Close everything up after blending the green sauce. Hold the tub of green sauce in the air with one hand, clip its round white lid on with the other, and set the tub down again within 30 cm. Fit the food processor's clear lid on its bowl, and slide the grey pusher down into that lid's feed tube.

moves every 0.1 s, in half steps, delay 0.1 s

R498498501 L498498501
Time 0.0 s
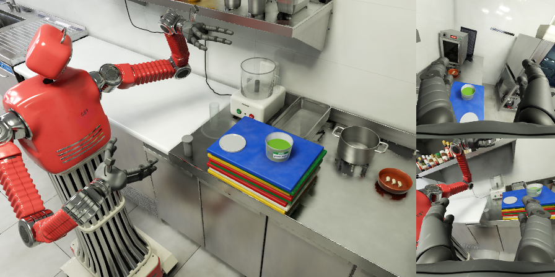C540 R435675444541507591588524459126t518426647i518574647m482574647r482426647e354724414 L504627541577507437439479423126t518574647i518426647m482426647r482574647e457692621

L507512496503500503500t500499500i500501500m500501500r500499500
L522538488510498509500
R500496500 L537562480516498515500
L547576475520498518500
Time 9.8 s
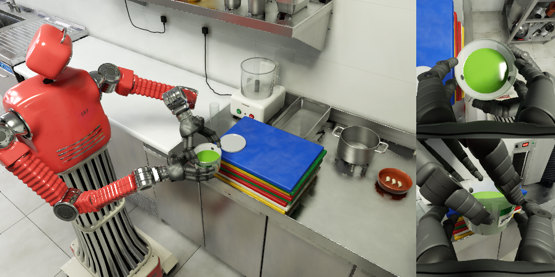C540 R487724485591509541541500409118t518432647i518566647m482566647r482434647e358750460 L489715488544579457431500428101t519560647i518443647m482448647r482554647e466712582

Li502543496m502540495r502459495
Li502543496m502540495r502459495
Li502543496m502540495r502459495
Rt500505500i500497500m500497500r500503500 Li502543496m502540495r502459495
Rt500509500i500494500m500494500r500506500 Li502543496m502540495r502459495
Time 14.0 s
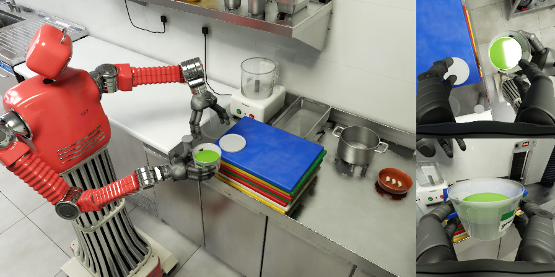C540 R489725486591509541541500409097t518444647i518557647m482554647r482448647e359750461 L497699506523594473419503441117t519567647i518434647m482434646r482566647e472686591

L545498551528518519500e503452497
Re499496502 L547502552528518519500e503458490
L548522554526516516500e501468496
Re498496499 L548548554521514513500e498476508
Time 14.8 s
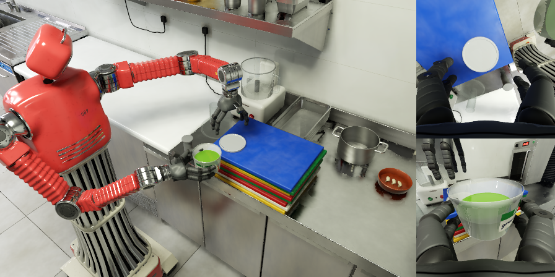C540 R489725486591509541541500409097t518444647i518557647m482554647r482448647e359750461 L515714527499600500409500459117t519567647i518434647m482434646r482566647e472674593

L509530513
hold
hold
hold
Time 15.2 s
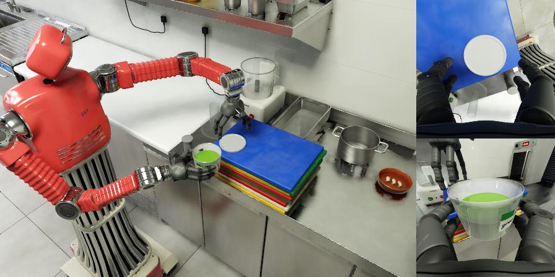C540 R489725486591509541541500409097t518444647i518557647m482554647r482448647e359750461 L517720529500600500409500459117t519567647i518434647m482434646r482566647e471676595

L498496501
L499500502t500501500i500498500m500498500r500502500
L499518502t500505500i500495500m500495500r500506500
L499538502t500505500i500495500m500495500
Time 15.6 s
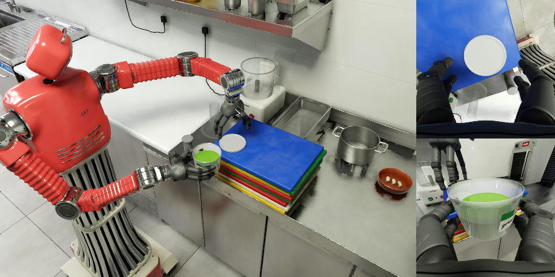C540 R489725486591509541541500409097t518444647i518557647m482554647r482448647e359750461 L517720529500600500409500459119t519567647i518433647m482432646r482567647e471676595

L499548504
L501548504i500499500
L499542502
L499534502
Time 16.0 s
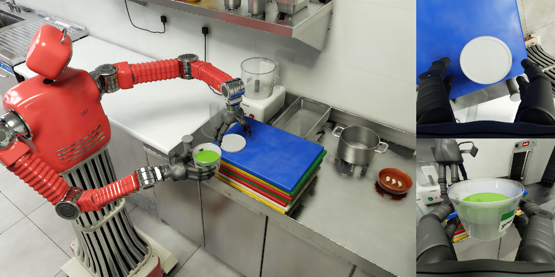C540 R489725486591509541541500409097t518444647i518557647m482554647r482448647e359750461 L517731529500600500409500459126t519572647i518428647m482428646r482572647e471680596

L499520502
hold
hold
hold
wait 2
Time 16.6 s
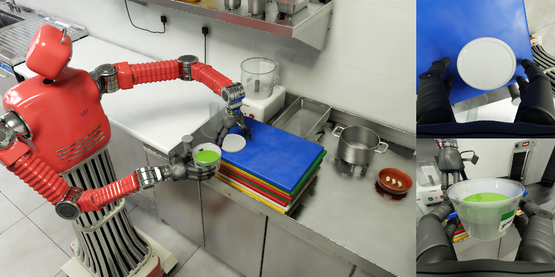C540 R489725486591509541541500409097t518444647i518557647m482554647r482448647e359750461 L517735529500600500409500459126t519572647i518428647m482428646r482572647e471682596

L498502501
L498506501
L498508501
L498508501
L498510501
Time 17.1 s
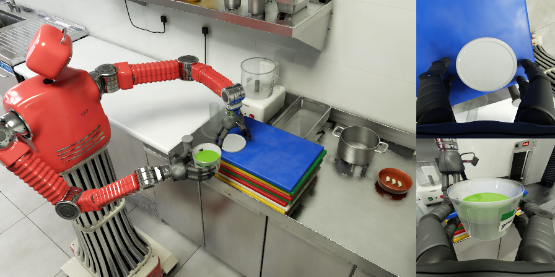C540 R489725486591509541541500409097t518444647i518557647m482554647r482448647e359750461 L517736529500600500409500459126t519572647i518428647m482428646r482572647e470682597

R498496501 L498496501
hold
hold
hold
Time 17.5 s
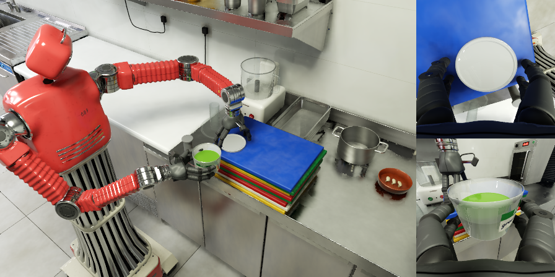C540 R489725486591509541541500409097t518444647i518557647m482554647r482448647e359750461 L517736529500600500409500459126t519572647i518428647m482428646r482572647e470682597

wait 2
Lt500498500i500501500m500502500r500499500
Lt500495500i500505500m500506500r500495500
Lt500492500i500508500m500509500r500492500
Lt500490500i500510500m500510500r500490500
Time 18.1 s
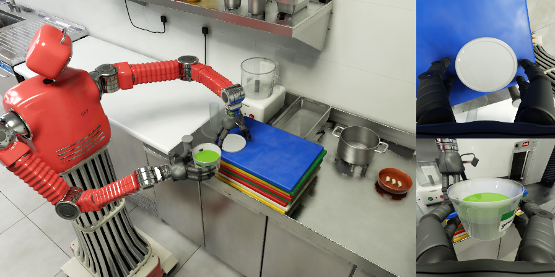C540 R489725486591509541541500409097t518444647i518557647m482554647r482448647e359750461 L517736529500600500409500459124t519570647i518430647m482431646r482570647e470682597

Lt500491500i500511500m500510500r500489500
Lt500492500i500511500m500511500r500489500
Lt500501502i500507502m500507502r500494502
Lt500491503i500521503m500522502r500479503
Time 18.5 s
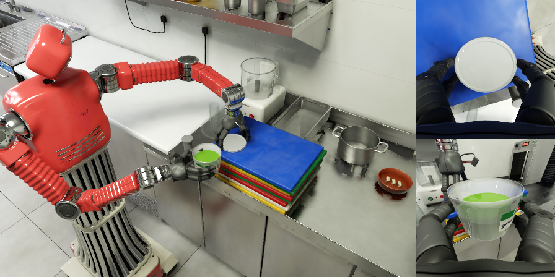C540 R489725486591509541541500409097t518444647i518557647m482554647r482448647e359750461 L517736529500600500409500459108t519562646i518438646m482439646r482562646e470682597

Lt500479503i500535501m500535500r500464501
Lt500475502i500538500m500538499r500459500
hold
hold
L499478502
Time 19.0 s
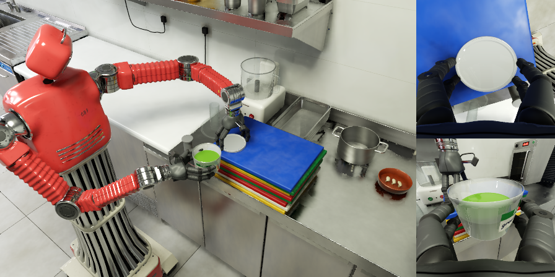C540 R489725486591509541541500409097t518444647i518557647m482554647r482448647e359750461 L517736529500600500409500459106t520562648i518440647m482442647r482562647e470682597

L499454502
L498426499
L498408499
L498400501
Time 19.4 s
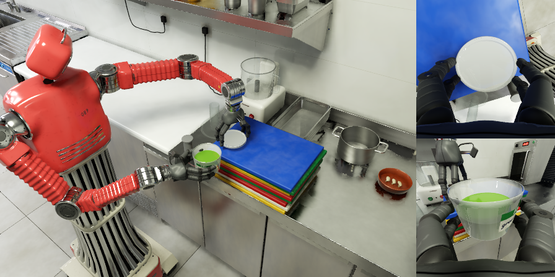C540 R489725486591509541541500409097t518444647i518557647m482554647r482448647e359750461 L517728529500600500409500459106t520562648i518440647m482442647r482562647e471680596

L496396499
L489404482
L479412460499500502500e505448464
L465442435499500504500e504444457
